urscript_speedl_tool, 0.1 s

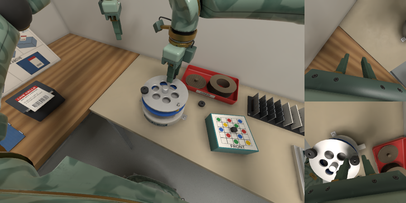R 75 280 305, -1 100 0, 55 1 83, 37. L -145 242 524, 0 100 0, 6 0 -100, 37. Base. Head 17 56. Camera 409, 0 83 56, 100 0 0

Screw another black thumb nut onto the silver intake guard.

speedl(in_tool([-0.003, -0.005, -0.004, -0.02, 0.02, -2.12]), a=5) # right
rq_move(168) # right
speedl(in_tool([0.000, 0.000, 0.000, 0.00, 0.00, 0.00]), a=5) # left
rq_move(170) # left
set_base([0.000, 0.000, 0.00])
set_head([0.00, 0.00])
